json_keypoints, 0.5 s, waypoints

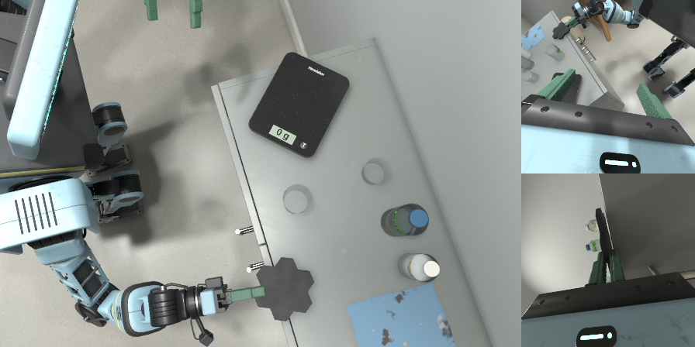R 504 -525 10, 99 -13 0, 0 0 -100, 8. L 502 38 204, -26 -73 -63, -66 61 -44, 110. Camera 546 -432 942, 4 17 -99, 96 -29 -1
{"right": {"points": [384.9, -508.6, 10.4, 503.9, -524.6, 24.1, 503.8, -524.5, -4.3]}, "left": {"points": [533.8, 125.9, 279.5, 459.3, 77.9, 175.7, 545.0, -1.7, 232.5]}}

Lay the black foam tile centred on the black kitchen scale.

{"right": {"points": [384.9, -508.6, 10.5, 503.9, -524.5, 22.6, 503.8, -524.4, -2.5]}}
